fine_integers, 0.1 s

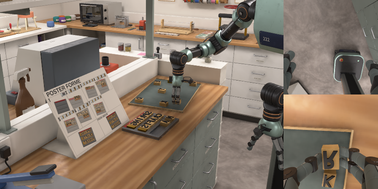R 361 -423 53, 0 0 -100, 73 68 -1, 25, tips 0 -21 146, 12 21 146, -12 21 147. L 497 281 107, 0 0 -100, 0 -100 0, 126, tips 0 75 145, 12 -74 147, -12 -74 147. Base. Camera 1453 972 760, -49 -79 -36, -85 53 0
36133,-42273,5266,-12585,-28770,81,2533,0,-2146,14570,1152,2119,14627,-1151,2075,14675,49726,28107,10697,-31413,1,34,12610,0,7513,14545,1152,-7407,14654,-1151,-7407,14654,0,0,0

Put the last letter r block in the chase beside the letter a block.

36823,-41770,6588,-12638,-28732,84,1044,0,-1092,14234,1151,1343,14366,-1152,1236,14448,49727,28103,10690,-31429,3,23,12610,0,7516,14544,1152,-7410,14652,-1151,-7410,14652,5,-3,1
